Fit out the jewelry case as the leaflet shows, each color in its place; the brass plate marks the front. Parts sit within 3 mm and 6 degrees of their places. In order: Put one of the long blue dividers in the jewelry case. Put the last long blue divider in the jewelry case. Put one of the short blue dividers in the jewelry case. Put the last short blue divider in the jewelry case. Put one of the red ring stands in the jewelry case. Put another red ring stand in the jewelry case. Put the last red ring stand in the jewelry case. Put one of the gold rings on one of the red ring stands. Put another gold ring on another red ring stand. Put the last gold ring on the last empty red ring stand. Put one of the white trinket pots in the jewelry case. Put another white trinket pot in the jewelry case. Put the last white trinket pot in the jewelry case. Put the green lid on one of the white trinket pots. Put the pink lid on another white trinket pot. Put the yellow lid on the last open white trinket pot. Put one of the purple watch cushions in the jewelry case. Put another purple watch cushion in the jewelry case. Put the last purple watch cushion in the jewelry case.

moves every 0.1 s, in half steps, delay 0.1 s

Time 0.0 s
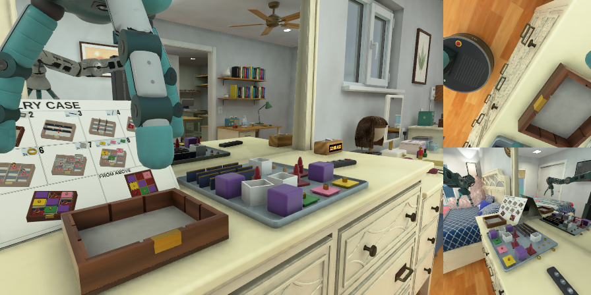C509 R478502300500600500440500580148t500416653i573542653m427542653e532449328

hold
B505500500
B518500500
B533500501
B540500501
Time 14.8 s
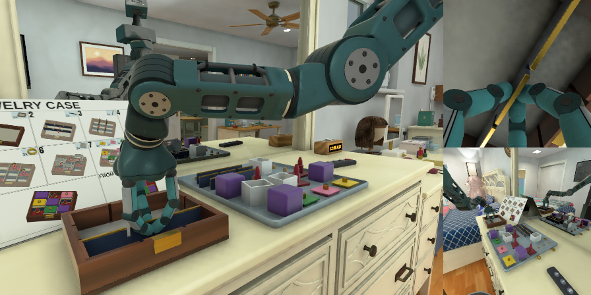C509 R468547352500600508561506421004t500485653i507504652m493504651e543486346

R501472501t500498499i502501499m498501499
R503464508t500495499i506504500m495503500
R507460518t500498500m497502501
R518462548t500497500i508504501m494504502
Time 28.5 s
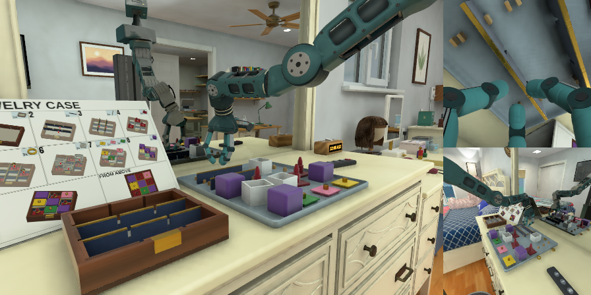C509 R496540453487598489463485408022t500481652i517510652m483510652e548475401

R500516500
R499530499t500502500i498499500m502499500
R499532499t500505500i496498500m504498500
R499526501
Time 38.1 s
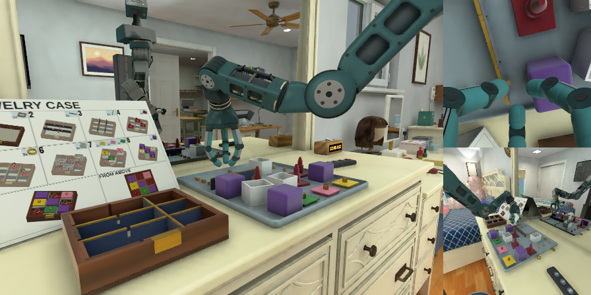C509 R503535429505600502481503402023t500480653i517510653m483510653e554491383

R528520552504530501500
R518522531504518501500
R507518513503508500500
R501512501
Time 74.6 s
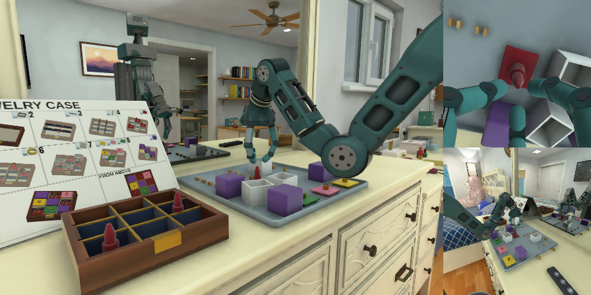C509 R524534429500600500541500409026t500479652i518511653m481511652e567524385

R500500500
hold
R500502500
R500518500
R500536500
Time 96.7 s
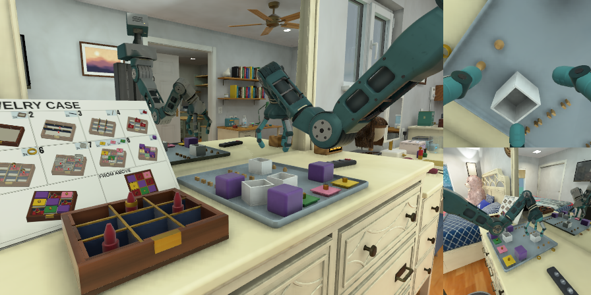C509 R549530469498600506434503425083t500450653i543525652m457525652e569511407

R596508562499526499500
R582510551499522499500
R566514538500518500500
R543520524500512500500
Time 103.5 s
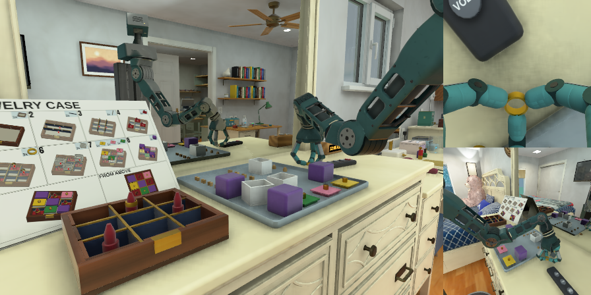C509 R580551483500600500443500418019t500481636i515509636m485508636e588517409

R439434450502488504500
R421444432502484504500t500501499i498498498m502498498
R409456421502482504500t500502499i497498498m503498498
R405468414502478504500i497497498
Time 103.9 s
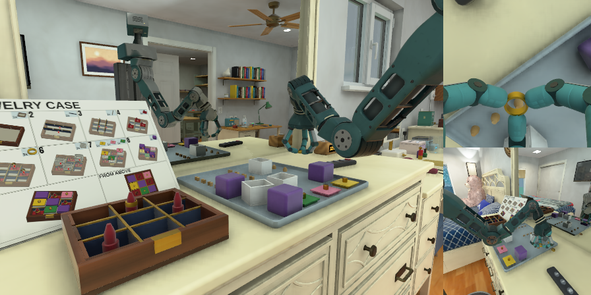C509 R565538470497600503452501412020t500480636i515509636m485509635e581519405

R403474413502476504500t500502499
R406480413503476503500i497497498
R406484410503474503500i497497498
R406488407503474503500
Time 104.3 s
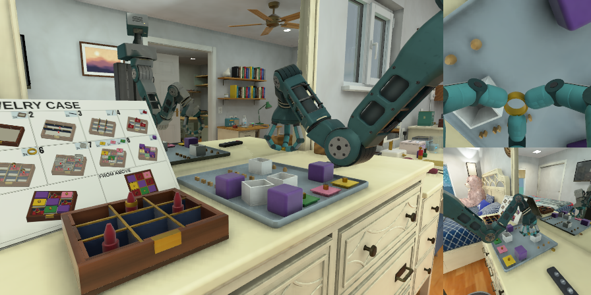C509 R547533454494600505466503406019t500480636i515509636m485508635e575521398

R407490406501474501500
R409492407501472501500
R410494406501472501500
R413498403501472501500
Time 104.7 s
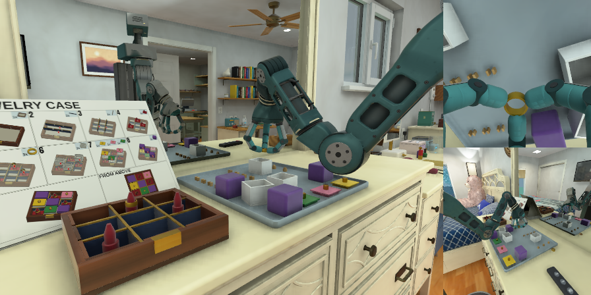C509 R526531432492600506487505401019t500480636i515509636m485509635e565523385

R413498403501472501500
R414498401500472500500i498497499m502498499
R417498401501474499500i498497499m502497499
R419500400501474499500i498497498m502497499
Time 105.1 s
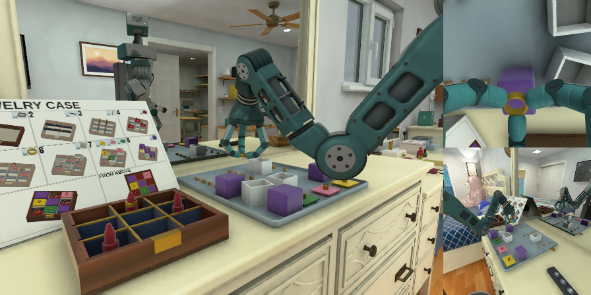C509 R510531414492599506505506400020t500480636i515509636m485509636e559522377

R420500399501474499500i497497498m502497499
R420500396499474499500i497497498m502497499
R421502394499476499500i498497498m502497498
R423502396500478497500i498497498m502497498
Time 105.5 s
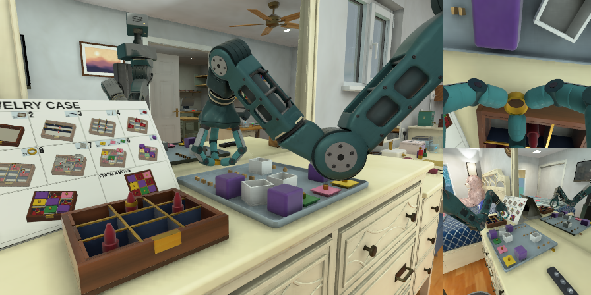C509 R493531393492600505523507403019t500480636i515509636m485509636e552519366

R426502396500478497500i498497498m502497498
R427502394497478497500i498497498m502497498
R430504391497480497500i498497498m502497498
R430506388497482497500i498497498m502497498
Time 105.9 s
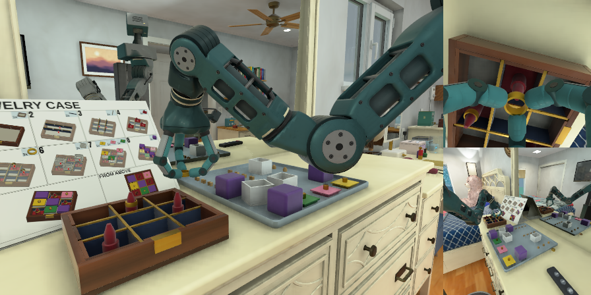C509 R478532370495600504538505408019t500480636i515509636m485508636e543513356

R431506390497482497500i498497498m502497498
R437508395496484496500i498497498m502497498
R443510404496486496500i498497499m502497499
R453514419497490497500i498497499m502497499
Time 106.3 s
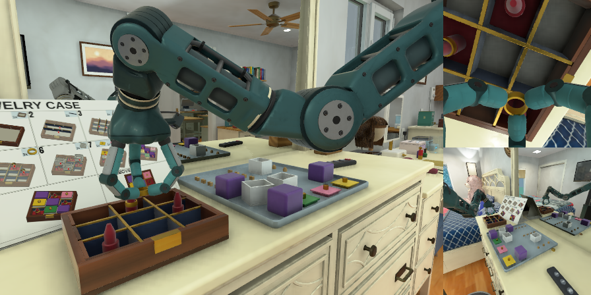C509 R464533348499600502549502413019t500480636i515509635m485508636e535502345

R465516439499492499500t500502498i498497498m502497498
R479516464497494500500i498497498m502497498
R491514483i498497498m502497498
R496510496t500502499i499497499m501498499
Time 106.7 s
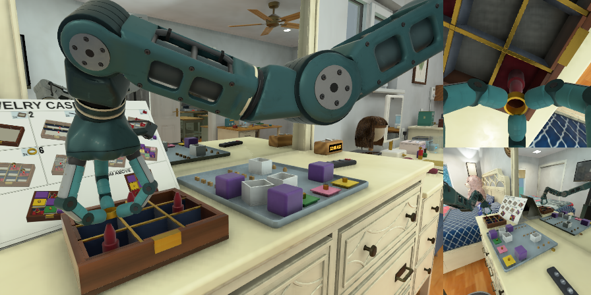C509 R458537336500600500554500416019t500480635i515509636m485508636e530492338

Ri499498499m500498499
Ri499498499m500498499
Ri499498499m501498499
Ri499498499m501498499
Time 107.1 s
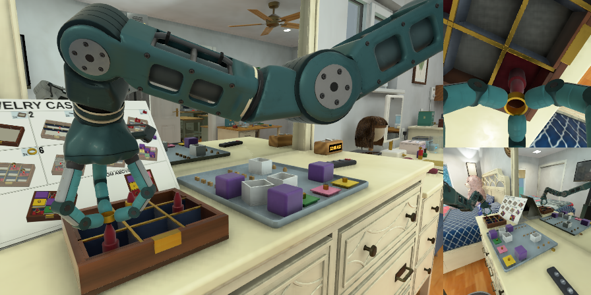C509 R457538336500600500554500416020t500481635i515509636m485509636e530492338

R501504499i499498499m501497499
R501508499i499498499m501497499
R501512499i499497499m501497499
R500514500i499497499m501497499
R500520500i499497499m501497499
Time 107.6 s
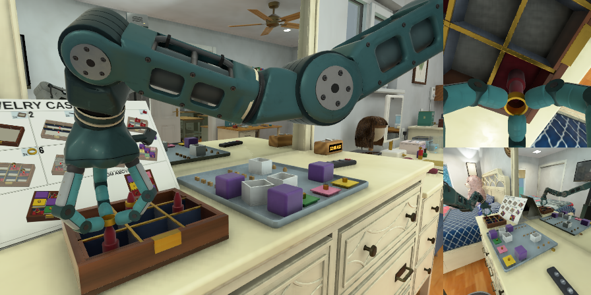C509 R458539336500600500554500416020t500481635i515509636m485509636e530492338

R500522500i499497499m501497499
R500522500i499497499m501497499
R500520500i499497499m501497499
R500516500i499497499m501497499
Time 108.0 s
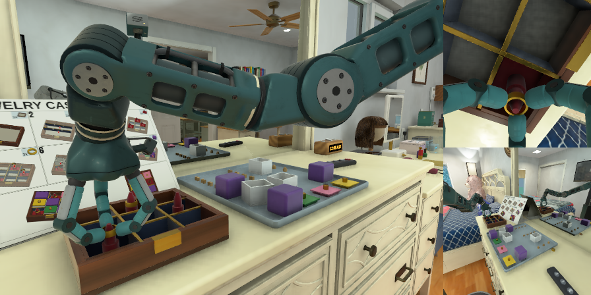C509 R457543336500600500554500416020t500481635i515509636m485509636e531493338

R500510500i499497499m501497499
Ri499497499m501497499
Ri499497499m501497499
Rt500501500i499497499m501497499
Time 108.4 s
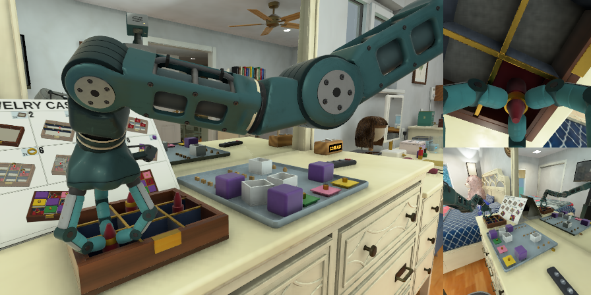C509 R457546336500600500554500416020t500481635i515509636m485509636e531493338

Ri499497499m501497499
Ri499498499m501498499
Ri500499500m500499500
R500498500t500500499i501500500m499500500
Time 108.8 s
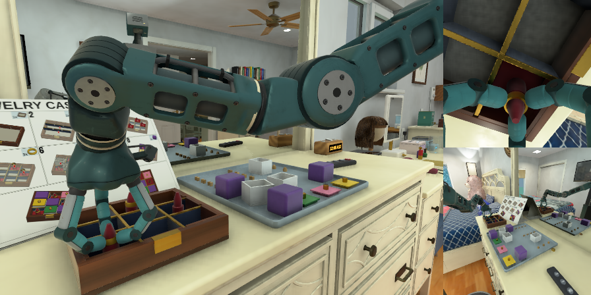C509 R457546336500600500554500416020t500480636i515509636m485509636e531493338

R500496500t500499499i501501500m499501500
R500492500t500498500i502501500m498501500
R501482501t500497500i502501500m497501500
R501470501i503502500m497502500
